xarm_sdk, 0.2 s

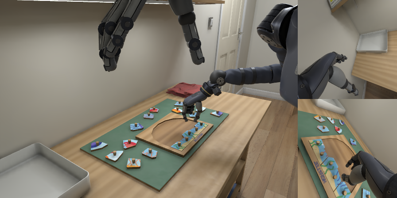R 255 -455 73, 0 0 -100, 97 -23 0, 13, tips 15 27 125, 15 67 126, 7 43 73, -10 40 66, -22 40 58. L 506 138 484, 0 0 -100, -100 0 0, 96, tips 15 12 123, 21 -106 124, 4 -106 125, -13 -107 122, -28 -104 102. Base. Camera 549 435 543, -10 -92 -37, -99 12 -1
right.set_servo_cartesian([254.7, -455.1, 73.1, 179.8, -0.2, 76.7])
right.set_gripper_position(114)
right.move_thumb(15.0, 27.3, 124.6)
right.move_index(14.9, 66.9, 125.7)
right.move_middle(6.6, 43.4, 72.5)
right.move_ring(-9.8, 39.8, 65.6)
right.move_little(-21.6, 39.8, 58.5)
left.set_servo_cartesian([506.2, 138.1, 483.5, 180.0, 0.0, -90.0])
left.set_gripper_position(850)
left.move_thumb(15.1, 12.0, 123.1)
left.move_index(21.1, -105.7, 124.2)
left.move_middle(4.0, -106.2, 125.3)
left.move_ring(-12.5, -106.9, 121.6)
left.move_little(-28.1, -104.4, 102.2)
base.move(0.0, 0.0, 0.0)

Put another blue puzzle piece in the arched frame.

right.set_servo_cartesian([236.2, -501.0, 72.0, 180.0, 0.2, 56.2])
right.set_gripper_position(116)
right.move_thumb(15.1, 27.1, 124.6)
right.move_index(14.8, 66.5, 125.7)
right.move_middle(6.6, 43.5, 73.4)
right.move_ring(-9.9, 39.8, 65.9)
right.move_little(-21.4, 39.8, 58.4)
left.set_servo_cartesian([506.7, 137.7, 483.1, 180.0, 0.0, -90.0])
base.move(0.2, -0.1, 0.0)
